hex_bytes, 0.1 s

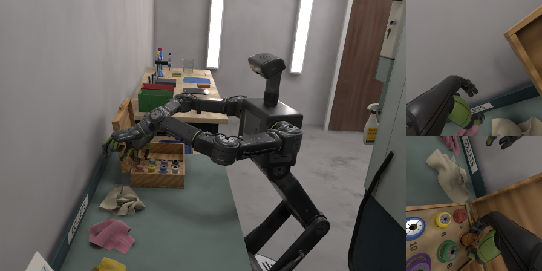R -241 700 1531, -8 96 27, -76 11 -63, 25, tips 14 22 124, 23 62 125, 6 62 126, -10 43 56, -22 41 51. L -303 586 1295, -33 94 -11, 89 35 28, 45, tips 15 -17 125, 24 -77 126, 6 -77 126, -10 -40 66, -21 -39 60. Base. Camera 792, 2 35 94, 100 -7 0

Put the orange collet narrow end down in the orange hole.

8077FF812800800800E4F800800800800800800800800800800800800800800800800800800800800800862800800800800800800800800800800800800800800800800800800
